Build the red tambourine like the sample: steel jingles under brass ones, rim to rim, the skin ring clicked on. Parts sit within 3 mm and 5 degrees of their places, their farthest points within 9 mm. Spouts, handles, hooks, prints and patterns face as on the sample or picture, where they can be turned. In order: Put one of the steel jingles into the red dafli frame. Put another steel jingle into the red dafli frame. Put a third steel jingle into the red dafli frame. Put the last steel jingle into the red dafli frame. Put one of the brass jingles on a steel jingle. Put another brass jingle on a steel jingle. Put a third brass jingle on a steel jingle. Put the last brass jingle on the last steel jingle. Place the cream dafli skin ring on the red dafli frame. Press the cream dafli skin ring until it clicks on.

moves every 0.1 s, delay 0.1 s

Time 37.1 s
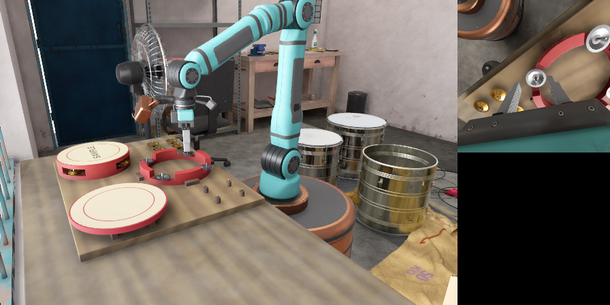C521 R465593508499600500515500401055

R472489556
R470497561
R470501563
R470503562
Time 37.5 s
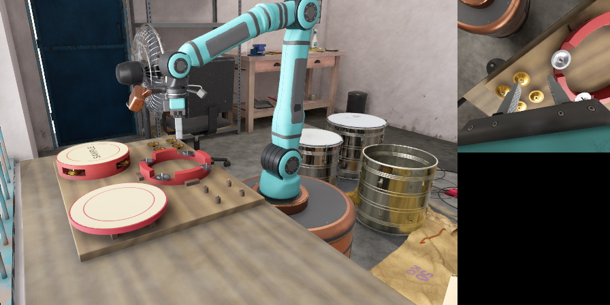C521 R457590523501600499515499401055

R473507555
R478512545
R486517531
R492518518
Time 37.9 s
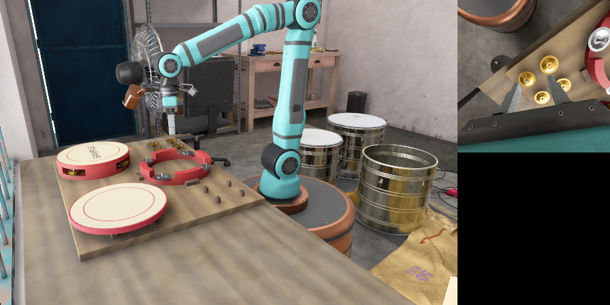C521 R449593540501600499515499401055

R497515508
R499510503
hold
hold
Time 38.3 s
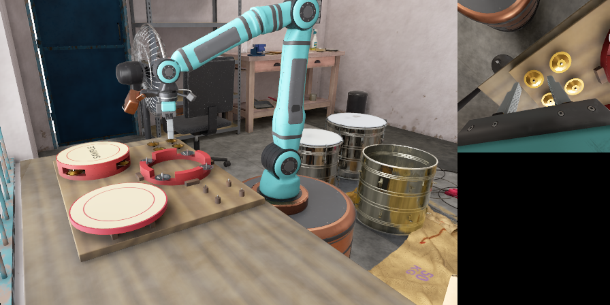C521 R447598543501600500515499401055

R501500500
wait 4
R501499500
hold
hold
R501502500
R501506500
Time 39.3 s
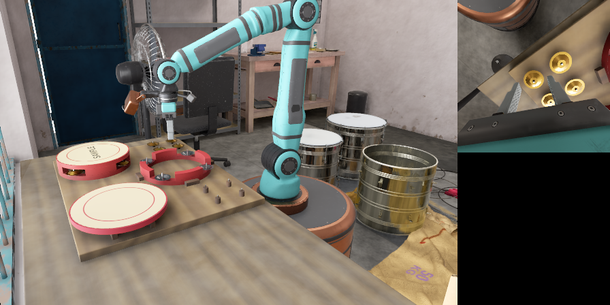C521 R447598543500600500515500401055

R502511500
R502513500
R501512500
R501509500500499501500
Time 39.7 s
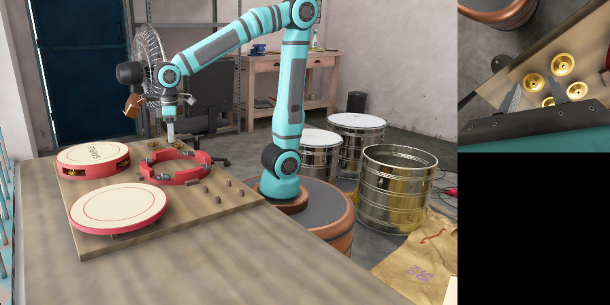C521 R448602543501600500515500401055

R500505500
R501502501
R501500501500500500500
R501500501500500500486
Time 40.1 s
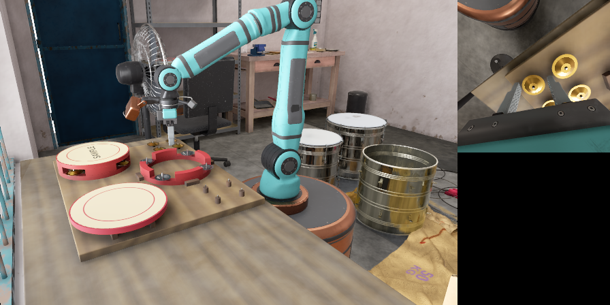C521 R447604543500600500516500401055

hold
R500499500
hold
R500499500500500500496
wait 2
R501493500
R501486500
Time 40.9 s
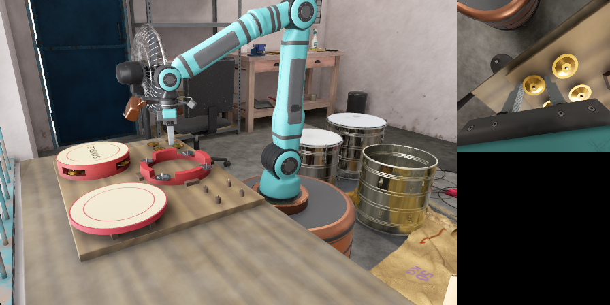C521 R447604543500600500516500401044

R502471498
R504461493
R512462478
R520470461
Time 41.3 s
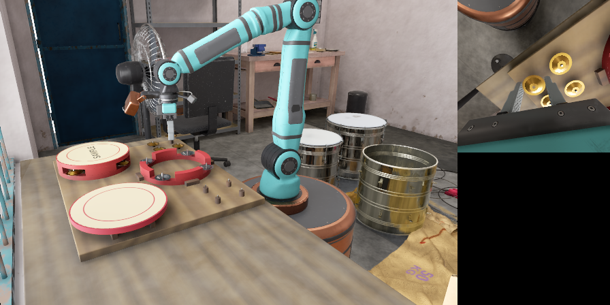C521 R448595542500600500516500401044

R527483447500501500500
R530492440
R531498438
R531500439
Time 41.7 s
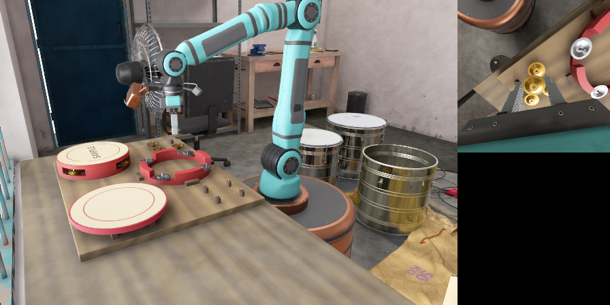C521 R456590526499600501515501401044

R528503444
R525505453
R518509466
R513511478
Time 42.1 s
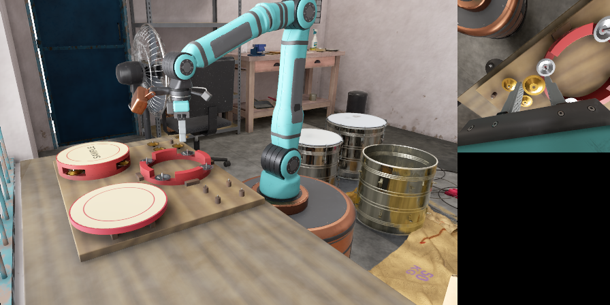C521 R463590510499600501515501401044

R507511488
R503508495
R501504499
hold
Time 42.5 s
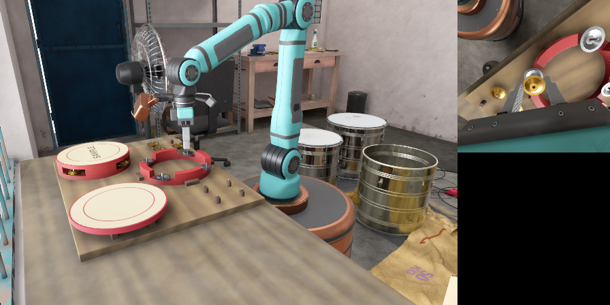C521 R466594505500600500515500401044

R501500501
hold
hold
R502503501
R503507501
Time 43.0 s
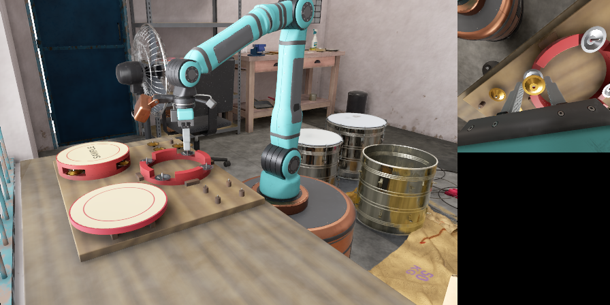C521 R466595505500600500515500401044

R503512501
R502515501
R501515501
R501513501500500500510
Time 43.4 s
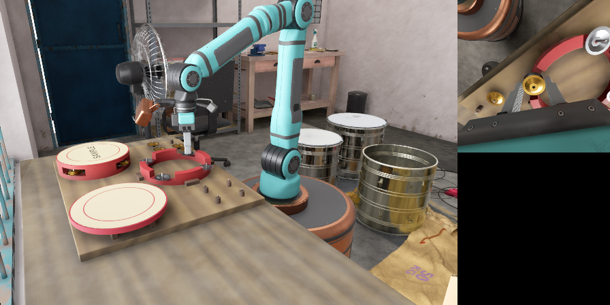C521 R467598505500600500515500401044

R500508501
hold
hold
hold
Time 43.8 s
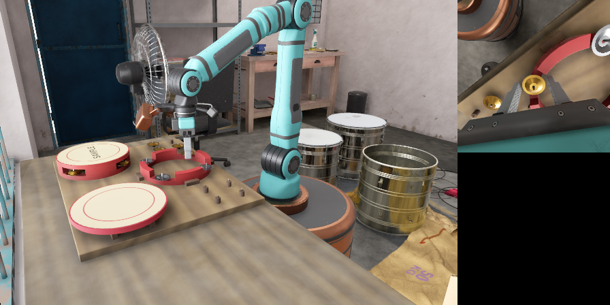C521 R467602505500600500515500401054

R501494501
R500487501
R496474503
R489465507
R475468516
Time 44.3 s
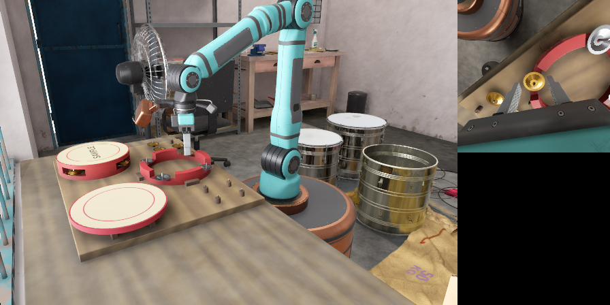C521 R466596505500600500515500401054

R460478525
R449491531
R446499533
R452507530
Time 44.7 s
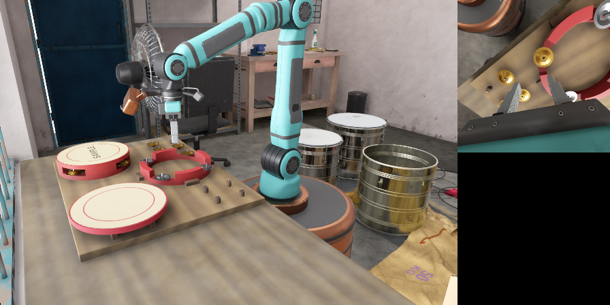C521 R452590514500600500515500401054

R461513525
R474517517
R485518510
R494513505
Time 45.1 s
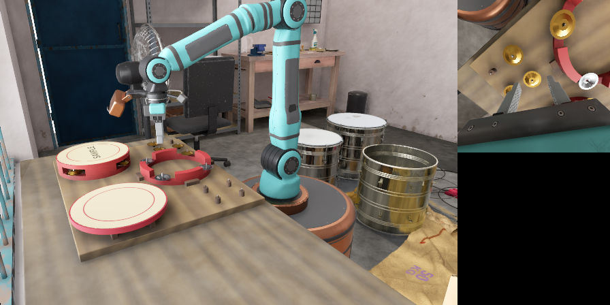C521 R442595520500600500515500401054

R498509502
hold
R500502500
R501500500
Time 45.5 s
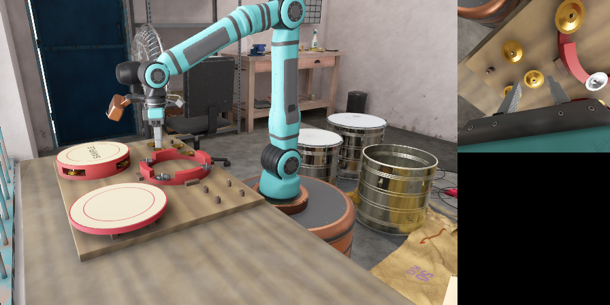C521 R441598520500600500515500401054

hold
hold
R501502500500499500500
R501506500
R501511500
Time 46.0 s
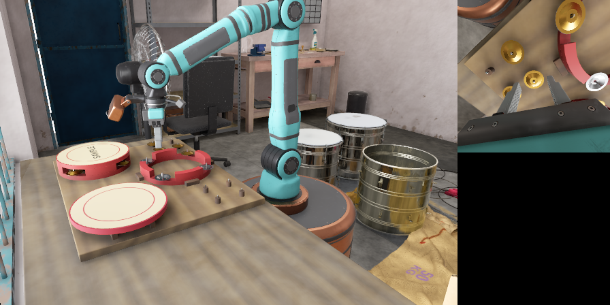C521 R441598520500600500516500401054

R501513500
R501512500
R501510500
hold
